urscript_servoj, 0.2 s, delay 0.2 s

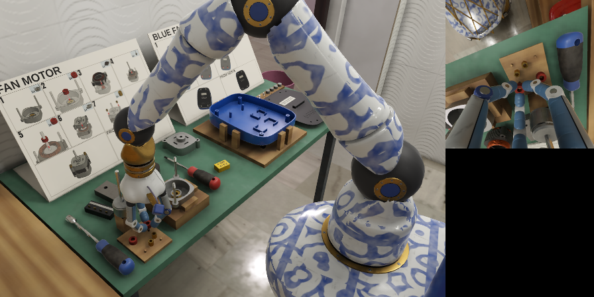R joints -14 35 -1 108 0 36 -12, 495 100 38, 1 0 -100, 90 43 0, 12, tips 0 -14 146, 12 7 146, -13 7 146. Torso joints 514. Base. Camera 81 585 682, 35 -73 -58, -90 -44 1
servoj([-0.2383, 0.6155, -0.0110, 1.8907, 0.0015, 0.6312, -0.2136])
rq_move(234)
set_thumb([0.000, -0.014, 0.146])
set_index([0.012, 0.007, 0.146])
set_middle([-0.013, 0.007, 0.146])
set_torso([0.514])
set_base([0.000, 0.000, 0.0000])

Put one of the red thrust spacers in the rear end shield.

servoj([-0.1993, 0.4513, -0.0017, 1.8737, -0.0058, 0.8087, -0.2734])
rq_move(255)
set_thumb([0.000, -0.005, 0.142])
set_index([0.000, 0.001, 0.140])
set_middle([0.000, 0.000, 0.139])
